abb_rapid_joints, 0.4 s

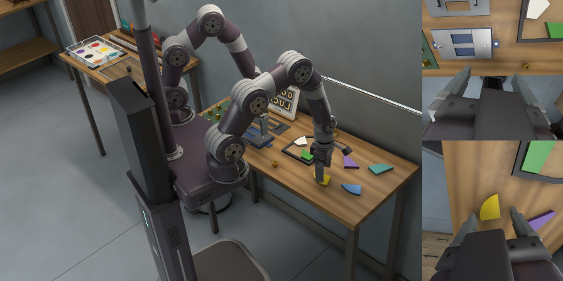R joints 3 38 24 100 1 18 -127, 432 -206 43, 0 0 -100, 84 55 0, 76. L joints -20 13 30 116 0 21 21, 339 85 125, 0 0 -100, 0 -100 0, 94. Torso joints 681. Base. Camera -429 -1226 1226, 32 73 -60, 87 -48 -13
T_ROB_R: MoveAbsJ [2.6,37.8,24.0,100.1,0.8,17.8,-126.6], vmax, fine, tool0;
T_ROB_R: g_MoveTo 76.0;
T_ROB_L: MoveAbsJ [-20.3,13.1,30.1,116.4,-0.2,20.5,20.7], vmax, fine, tool0;
T_ROB_L: g_MoveTo 93.8;
Set_torso [681.1];
Set_base [0.0,0.0,0.0];

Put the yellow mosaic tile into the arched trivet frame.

T_ROB_R: MoveAbsJ [4.5,39.0,24.8,99.8,-0.8,16.2,-125.6], vmax, fine, tool0;
T_ROB_L: MoveAbsJ [-20.4,13.1,30.1,116.4,-0.3,20.5,20.9], vmax, fine, tool0;
T_ROB_L: g_MoveTo 94.0;
Set_base [0.2,0.0,0.0];
